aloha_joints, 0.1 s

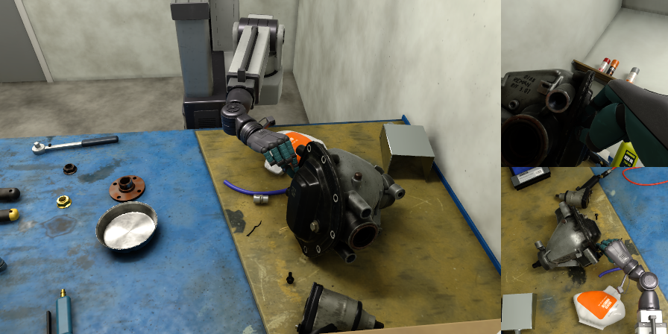R joints 103 89 23 92 -45 -89, 67 -674 1059, 46 -67 -59, 27 -53 81, 0, tips 13 36 122, 17 58 121, 7 33 70, -8 28 64, -17 31 57. Torso joints 598. Camera -97 -1334 1703, 6 73 -69, 100 -8 0
[1.801, 1.549, 0.023, 1.614, -0.786, -1.555, 0.00, 0.013, 0.036, 0.122, 0.017, 0.058, 0.121, 0.007, 0.033, 0.070, -0.008, 0.028, 0.064, -0.017, 0.031, 0.057, 0.598]

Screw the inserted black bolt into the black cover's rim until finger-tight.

[1.793, 1.578, 0.023, 1.496, -0.767, -1.426, 0.00, 0.019, 0.060, 0.111, 0.019, 0.041, 0.116, 0.007, 0.032, 0.070, -0.008, 0.028, 0.063, -0.017, 0.031, 0.057, 0.598]
